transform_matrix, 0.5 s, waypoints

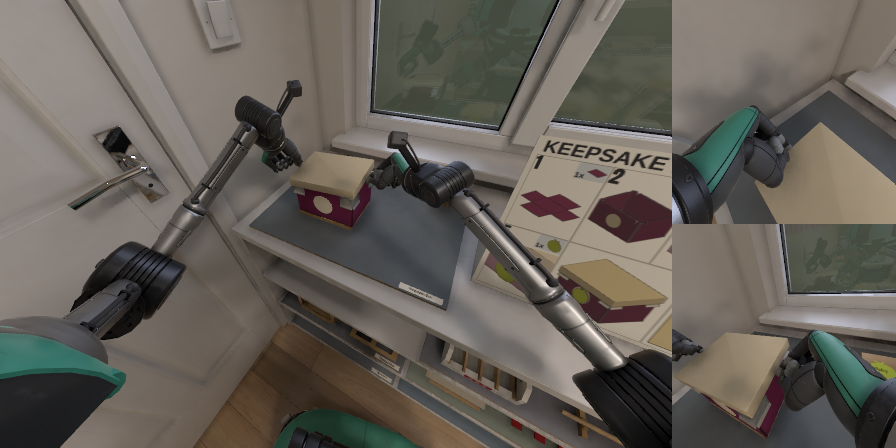R 639 95 130, 17 73 -67, 98 -10 14, 0, tips 21 44 80, 18 45 123, 6 43 74, -10 40 66, -22 39 59. L 667 298 129, 33 -38 -87, -51 -84 18, 0, tips 21 -43 80, 17 -46 124, 6 -43 75, -10 -40 66, -22 -39 60. Base. Camera 176 26 458, 65 24 -72, 28 -96 -6
right matrix: -0.039 0.985 0.169 0.639 0.682 -0.097 0.725 0.095 0.731 0.143 -0.668 0.130; gripper: 0.000; thumb: 0.021 0.044 0.080; index: 0.018 0.045 0.123; middle: 0.006 0.043 0.074; ring: -0.010 0.040 0.066; little: -0.022 0.039 0.059
left matrix: 0.796 -0.509 0.328 0.667 -0.383 -0.842 -0.379 0.298 0.470 0.176 -0.865 0.129; gripper: 0.000; thumb: 0.021 -0.043 0.080; index: 0.017 -0.046 0.124; middle: 0.006 -0.043 0.075; ring: -0.010 -0.040 0.066; little: -0.022 -0.039 0.060
base: 0.000 0.000 0.000

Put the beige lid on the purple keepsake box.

right matrix: -0.048 0.985 0.165 0.639 0.667 -0.091 0.739 0.099 0.743 0.146 -0.653 0.124; index: 0.018 0.044 0.123; middle: 0.006 0.044 0.075; little: -0.022 0.039 0.060
left matrix: 0.794 -0.517 0.321 0.668 -0.394 -0.839 -0.376 0.294 0.464 0.172 -0.869 0.125; thumb: 0.022 -0.044 0.081; index: 0.014 -0.047 0.124; ring: -0.010 -0.040 0.067
